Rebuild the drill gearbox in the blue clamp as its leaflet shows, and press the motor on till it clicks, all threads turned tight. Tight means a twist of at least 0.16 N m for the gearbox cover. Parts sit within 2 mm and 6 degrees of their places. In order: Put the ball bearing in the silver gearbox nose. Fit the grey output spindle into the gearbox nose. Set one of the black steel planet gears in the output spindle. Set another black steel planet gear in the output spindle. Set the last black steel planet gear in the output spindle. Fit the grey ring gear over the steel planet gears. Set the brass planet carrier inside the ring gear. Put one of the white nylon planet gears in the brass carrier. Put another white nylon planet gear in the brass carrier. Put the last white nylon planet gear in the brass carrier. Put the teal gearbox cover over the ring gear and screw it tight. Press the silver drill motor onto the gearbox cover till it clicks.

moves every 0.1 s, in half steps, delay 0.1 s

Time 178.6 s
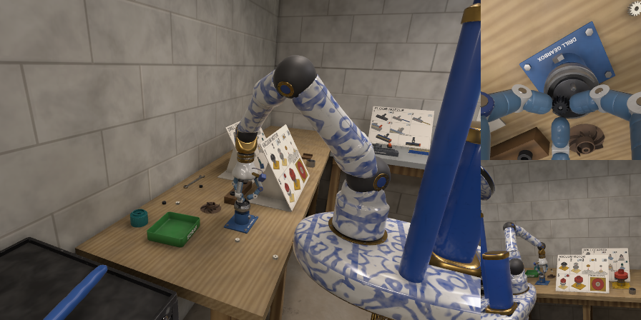C519 R507615480500600499401500486019t500482632i515509633m485509633e532506419

R493468512506500506500t500499500i501500500m499501500
R480464532511500513500
R465472554517500519500
R452484572520502521500
R448494581524502523500
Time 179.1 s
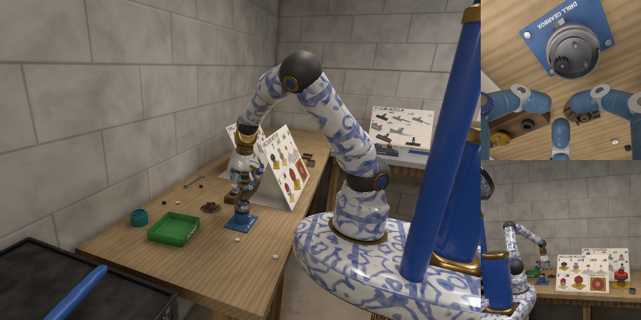C519 R500608491488599510402489486021t500481632i516509633m484509633e534503421

R442502587524500523500
R442504587523500520500e468528532
R441508588522502515500e453546526
R442512587519502511500e445560524
R441516588516502509500e440574528
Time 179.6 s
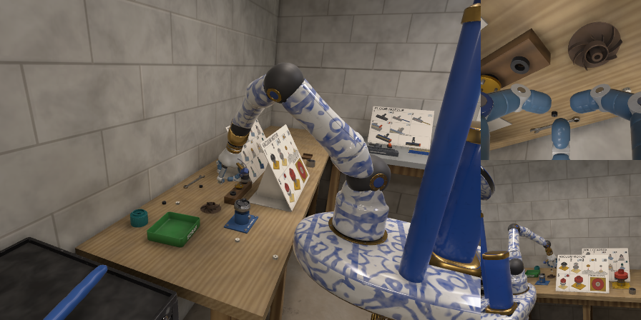C519 R484610514475593528404478484021t500481632i516509633m484510633e524513429

R441520588511502504500e446578538
R439524587507500499500e453578554
R443526585504500498500
R455522567502500497500
R469518547499500497500e484556541
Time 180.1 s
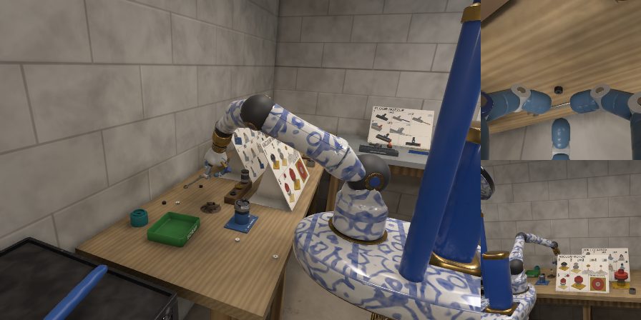C519 R470616536477591533403481484021t500481632i516509633m484509633e513533443

R477514537499500497500e479570529
R483516543499504497500e467622518
R478514531499500497500e469646510
R479510509e485592503
Re496532500
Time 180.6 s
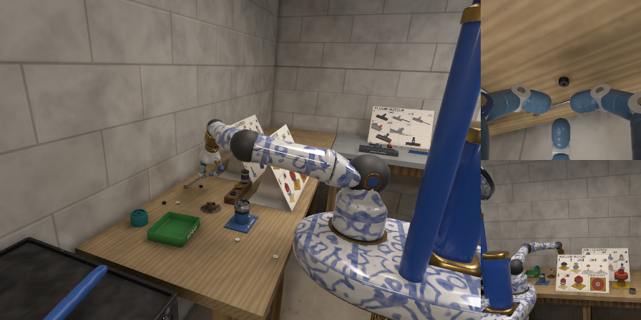C519 R465619544480593532402485485021t500481632i516509633m484510633e507559448

hold
R500500500
hold
hold
R500498500
R496492495
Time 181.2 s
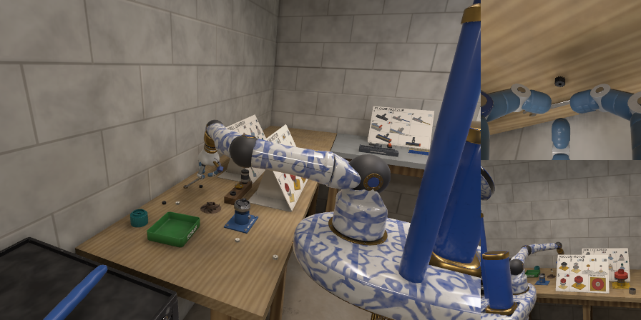C519 R465619543479593532403484485021t500481632i516509633m484510633e507559447

R487478486503498499500
R476462470505496498500
R465444457508494498500
R456424443510492499500e498460446
R452406427512492500500e502448432
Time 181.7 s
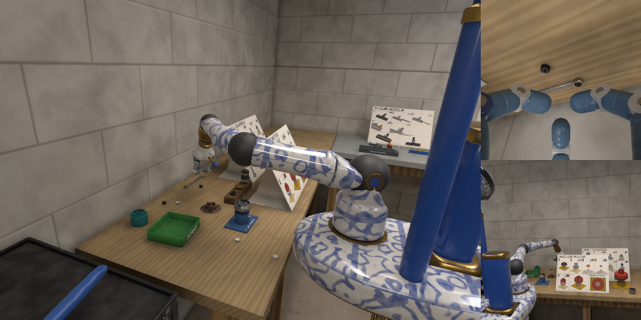C519 R458607535479591536403485480021t500481632i516509633m484510633e506554439

R452390411513492501500e504450420
R452376397515492502500e512446410
R457364384517492503500e523436403
R469352372516492504500e536428399
R484344362515492506500e550424395
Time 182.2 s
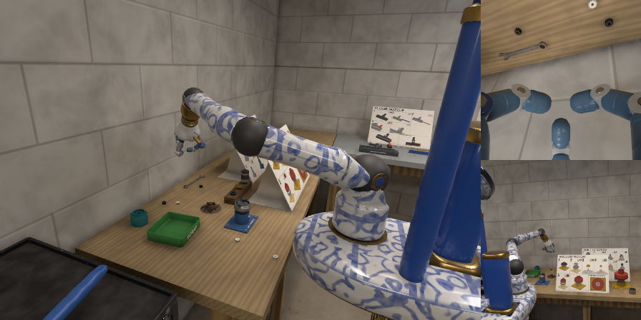C519 R446574507473584546405486470021t500481632i516509633m484510633e511538414

R500338358515494511500e562422397
R520338359512496511500e583418402
R542342365509496512500e598416413
R563348377506498515500e610416424
R580360391501500514500e620420442
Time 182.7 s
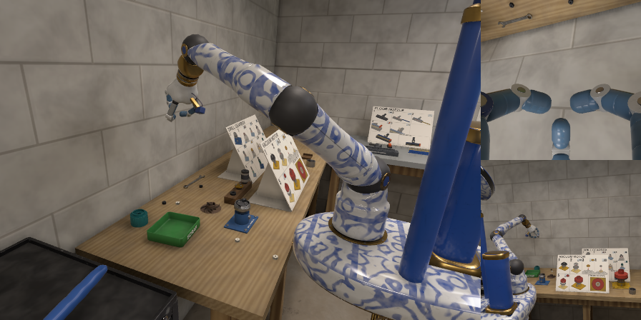C519 R452532472462575553409479464021t500481632i516509633m484510633e533516389

R593376412498502512500e627422462
R600396437494502510500e631424484
R602418461491504508500e628428506
R599442483488504505500e619436528
R589466502487504499500e608442549
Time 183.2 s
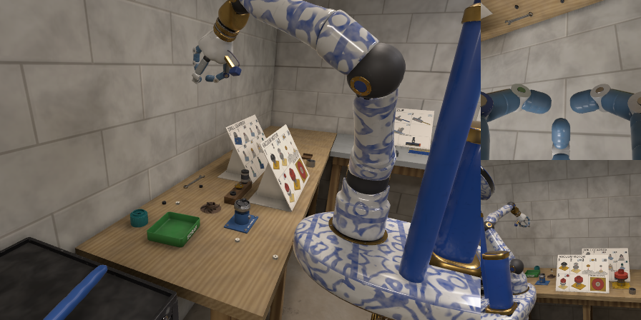C519 R478507456454574550411468467021t500481632i516509633m484510633e567497386

R575490517485504494500e592448566
R560510527484504491500e574454576
R545530535485504487500e557462585
R529546535488502481500e537468590
R514556533491500479500e518476590
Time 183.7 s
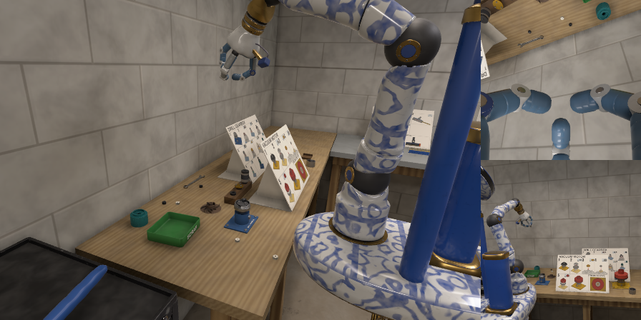C519 R493511463462583541408471473021t500481632i516509633m484510633e586486405

R503564527494498478500e505482585
R494570522498498476500e490488579
R488572516501496478500e480492569
R482570511503494479500e473498560
R482566504505494480500
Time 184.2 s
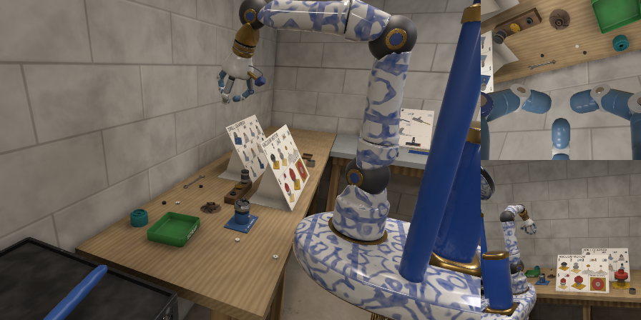C519 R491531468480590538405491470021t500481632i516509633m484510633e583483424

R480560498506494481500
R481554496507494483500
R484546496507494488500
R487536495506494490500
R490528494505496491500e480504507
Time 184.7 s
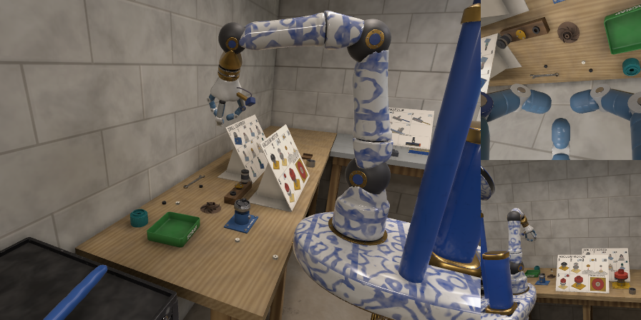C519 R487543467489590542406505465021t500481632i516509633m484510633e575484433

R493518496503498495500
R497508498
R500502500
hold
hold
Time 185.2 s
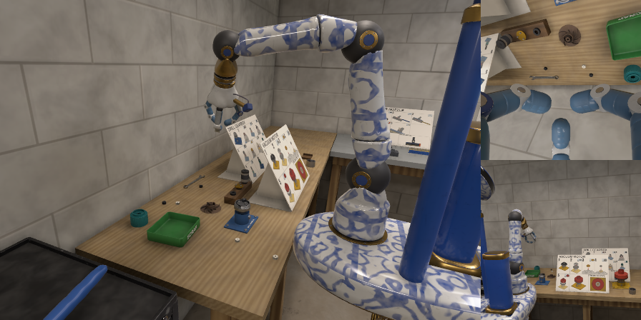C519 R486545467491590543407508465021t500481632i516509633m484510633e573485433

hold
R495508518502500505500
R489518535503500511500
R487534552505502516500
R482546564506502522500
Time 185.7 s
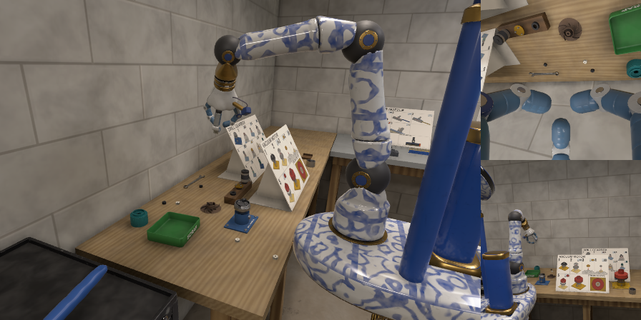C519 R484549473485588545406502465021t500481632i516509633m484510633e574485434

R478556575508504523500
R477562581507504525500
R473568584505504524500
R476568583506504522500
R474570582505504519500
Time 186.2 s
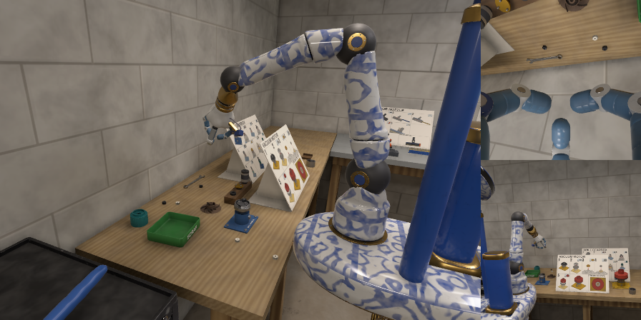C519 R477565494471581551406486469021t500481632i516509633m484510633e569487441

R474570582505502516500
R474572582502502513500
R474572582500504509500
R474572582495504504500
R475574580495504502500
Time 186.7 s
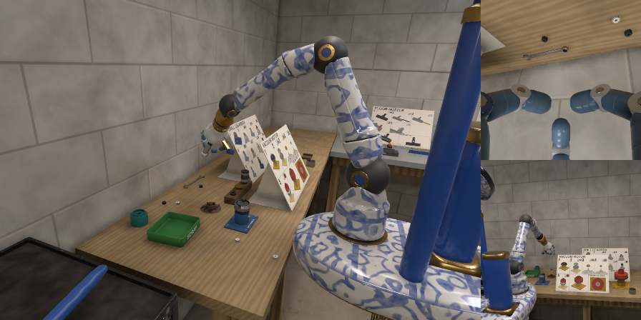C519 R470584516465578552407477472021t500481632i516509633m484510633e557494455

R475574580492504498500
R474574579489504496500
R474576579486504492500
R475578578484504491500
R474582575482504487500
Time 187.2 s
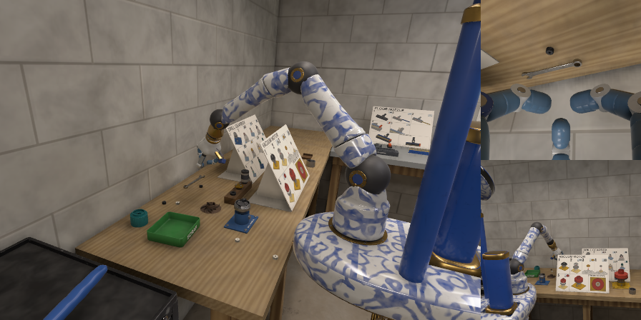C519 R464604536472585544404480478021t500481632i516509633m484510633e546513476

R474582570480502486500
R478580559482502487500
R483574546484504488500
R489560531487502490500
R493546517491502492500
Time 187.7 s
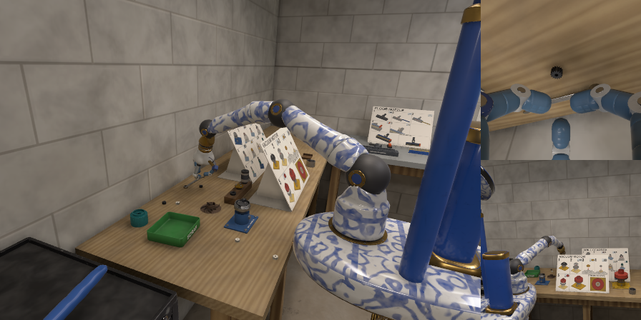C519 R460625550484595528402489484021t500481632i516509633m484510633e536543489

R498526508
R499510502
hold
hold
hold
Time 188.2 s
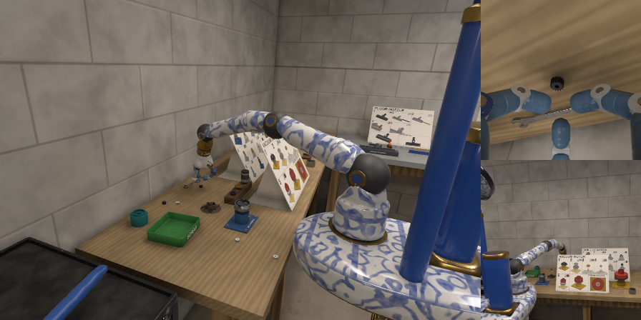C519 R459627551486595528402490485021t500481632i516509633m484510633e534548489

R500504500500504500500
R501506503502510501500
R500510504503516502500
R500512504503520502500
R500516504503524502500
R499516506506526501500
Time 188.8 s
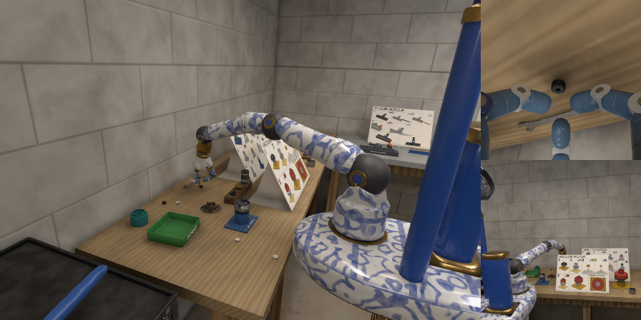C519 R460630552488594531401489497021t500481632i516509633m484510633e532550487

R497516505506526501500
R498516503505524503500
R500516504503518502500
R500516504503512499500
R499518502
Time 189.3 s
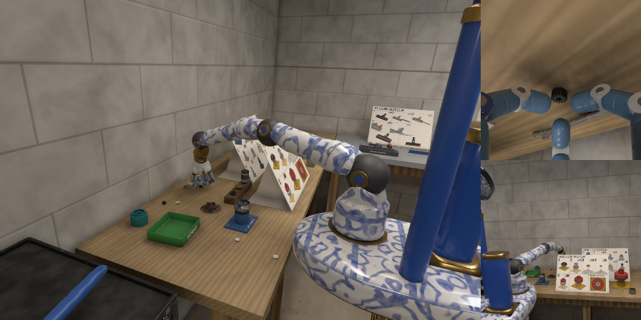C519 R460634553494593536402487516021t500481632i516509633m484510633e528556485

R500518500
R502512501
hold
hold
Rt500503500i499499501m502499500
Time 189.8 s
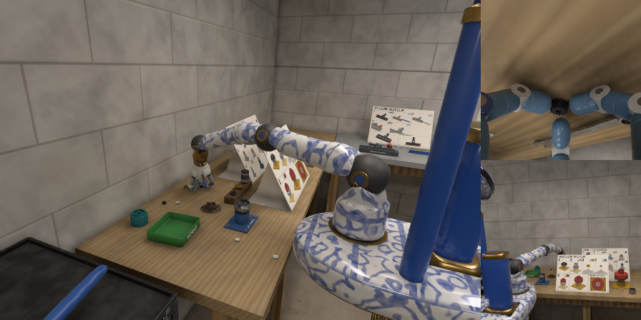C519 R459637553495593537402487518021t500481632i515509632m484510633e527558485

Rt500505500i497498501m504497500
hold
Rt500504500i497498501m504497500
Rt500501499i498498499m503499498
Rt500502498i497497497m505498497
hold
